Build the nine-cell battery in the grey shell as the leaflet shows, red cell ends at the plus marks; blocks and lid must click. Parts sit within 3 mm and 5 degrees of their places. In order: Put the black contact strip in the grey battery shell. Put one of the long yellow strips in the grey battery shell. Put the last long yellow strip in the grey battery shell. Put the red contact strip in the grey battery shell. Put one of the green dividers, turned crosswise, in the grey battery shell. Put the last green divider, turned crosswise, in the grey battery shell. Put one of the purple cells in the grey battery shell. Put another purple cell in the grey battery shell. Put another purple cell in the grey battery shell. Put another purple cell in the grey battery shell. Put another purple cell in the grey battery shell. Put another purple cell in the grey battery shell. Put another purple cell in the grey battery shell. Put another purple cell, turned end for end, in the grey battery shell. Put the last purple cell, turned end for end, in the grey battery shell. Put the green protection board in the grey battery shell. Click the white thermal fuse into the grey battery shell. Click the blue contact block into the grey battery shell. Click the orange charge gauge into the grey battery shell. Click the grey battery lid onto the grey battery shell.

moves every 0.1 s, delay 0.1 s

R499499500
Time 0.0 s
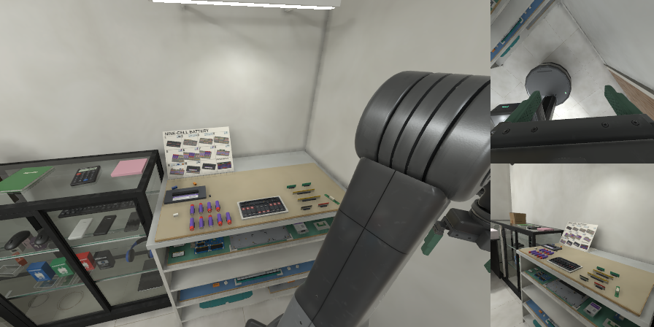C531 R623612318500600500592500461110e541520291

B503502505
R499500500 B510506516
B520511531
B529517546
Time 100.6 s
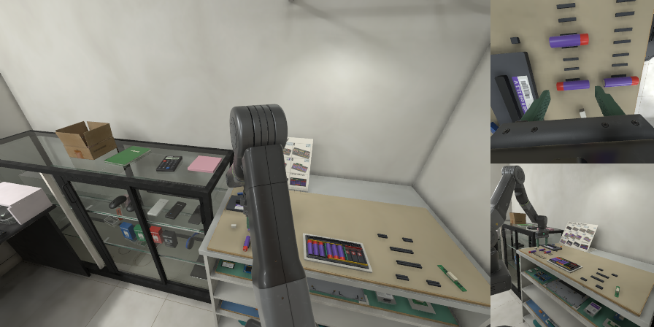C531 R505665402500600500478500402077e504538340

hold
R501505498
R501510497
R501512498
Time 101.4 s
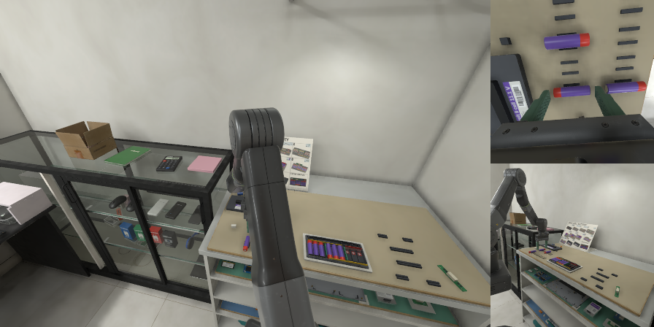C531 R505672401500600500478500402077e503541343

hold
hold
R500499499500500500476
hold
hold
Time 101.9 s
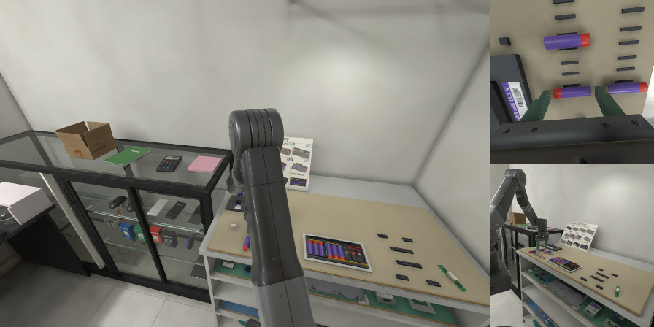C531 R505672402500600500478500402069e503541344

hold
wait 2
R502491498
R506481497
R521474491
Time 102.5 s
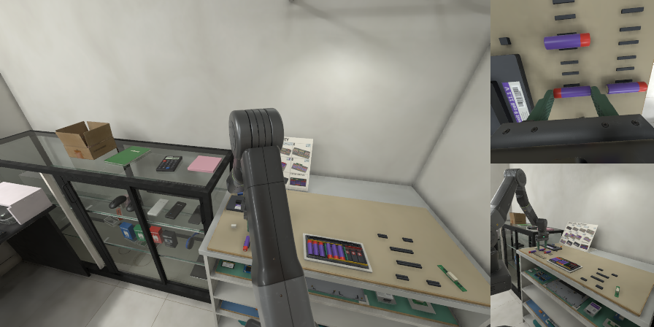C531 R505670401500600500478500402064e504539341

R538474483
R552482478
R559492476
R561498475
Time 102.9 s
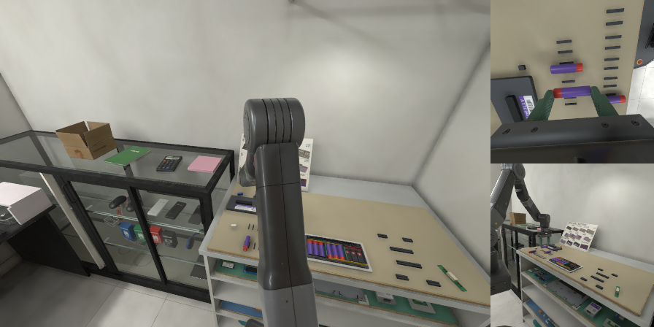C531 R523661394499600500478500402064e515532333

R562500474
R562500474
R562499475
R562499475
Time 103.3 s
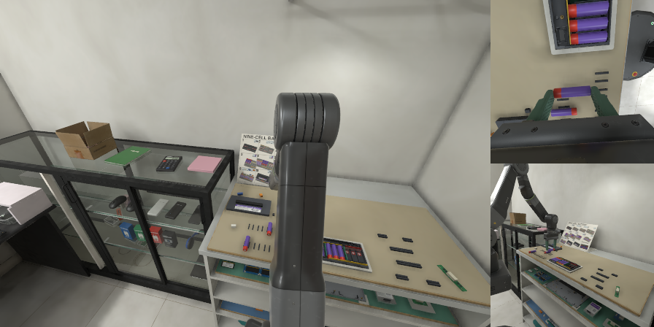C531 R549661383499600500478500402064e528530329

R562500475
R562500475
R560499476
R554500478
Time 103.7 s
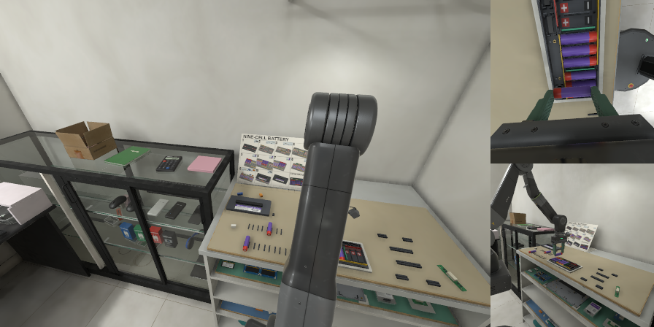C531 R573661374499600500478500402064e538530327

R546502480
R537505485
R527507489
R515508494
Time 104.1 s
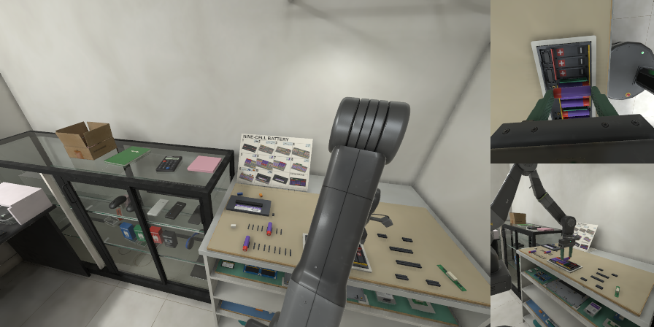C531 R595662365499600500478500402064e551533325

R505508497
R500505499
hold
hold
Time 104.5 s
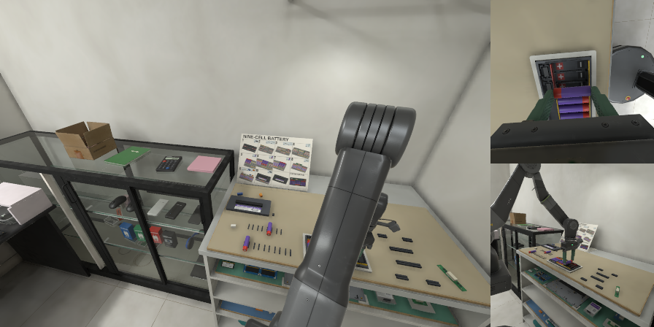C531 R597665364500600500478500402064e552535327

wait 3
R498500500
hold
R498499500
hold
